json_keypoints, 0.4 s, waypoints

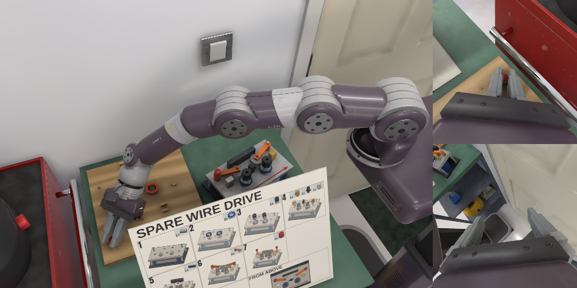R 271 -234 188, 32 59 -74, 82 -56 -9, 94. L 164 811 34, -48 55 -69, 76 65 -1, 16. Base. Camera -293 706 884, 59 -23 -77, -36 -93 0
{"right": {"points": [232.3, -304.1, 277.5, 223.9, -201.5, 193.6, 317.6, -265.6, 183.3]}, "left": {"points": [221.0, 744.5, 115.9, 177.6, 822.2, 33.4, 150.3, 798.9, 33.6]}, "base": [0.0, 0.0, 0.000]}

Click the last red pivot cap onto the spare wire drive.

{"right": {"points": [232.3, -304.2, 277.5, 224.0, -201.6, 193.5, 317.7, -265.7, 183.3]}, "left": {"points": [221.0, 743.1, 136.0, 171.6, 815.7, 53.5, 156.4, 802.7, 53.6]}, "base": [-0.1, 0.0, 0.000]}
